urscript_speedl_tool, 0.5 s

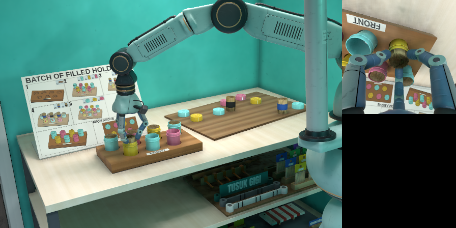R -162 510 1273, -1 100 2, -98 -1 -19, 35, tips 0 -25 146, 22 12 146, -22 13 146. Base. Camera 602, -2 33 95, 100 5 0

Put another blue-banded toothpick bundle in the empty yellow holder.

speedl(in_tool([-0.005, -0.010, -0.021, 0.00, 0.00, 0.00]), a=5)
rq_move(183)
set_thumb([0.000, -0.031, 0.010])
set_index([0.039, 0.023, 0.017])
set_middle([-0.039, 0.020, 0.016])
set_base([0.000, 0.000, 0.000])
